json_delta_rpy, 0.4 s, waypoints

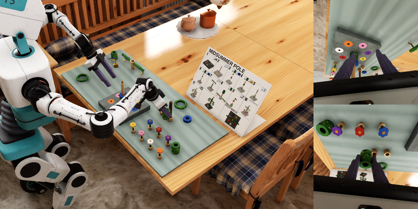R 577 -385 124, 46 -2 -89, 3 100 0, 35. L 464 -17 128, 35 -42 -84, 76 65 0, 66. Base. Camera -152 -1432 1351, 40 62 -68, 84 -54 0

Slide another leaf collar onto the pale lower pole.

{"right": {"position": {"x": -56.7, "y": 120.1, "z": 75.0}, "rotation": {"roll": 0.4, "pitch": 0.5, "yaw": 12.2}, "grip": 0.24}, "left": {"position": {"x": 23.3, "y": 144.4, "z": -15.5}, "rotation": {"roll": 2.1, "pitch": 2.6, "yaw": 11.0}}, "base": {"forward": 0.1, "left": 0.1, "turn_left": 0.0}}
